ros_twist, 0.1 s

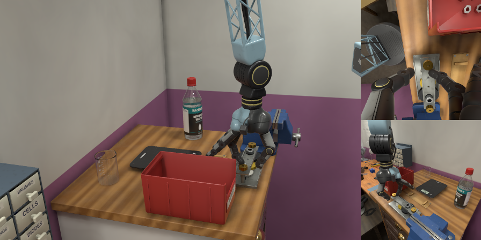R 433 -152 81, 0 0 -100, 91 -41 0, 34, tips 0 -28 176, 30 123 158, 0 30 179, -30 124 157. Camera 587 925 643, 5 -93 -36, -100 -3 -5

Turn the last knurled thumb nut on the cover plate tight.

twist: {linear: {x: 0.127, y: -0.036, z: -0.007}, angular: {x: 0.00, y: 0.00, z: 0.00}}
gripper: {position: 0.023}
thumb: {thumb_x: 0.000, thumb_y: 0.000, thumb_z: 0.000}
index: {index_x: 0.000, index_y: 0.000, index_z: 0.000}
middle: {middle_x: 0.000, middle_y: -0.010, middle_z: -0.001}
ring: {ring_x: 0.000, ring_y: 0.000, ring_z: 0.000}
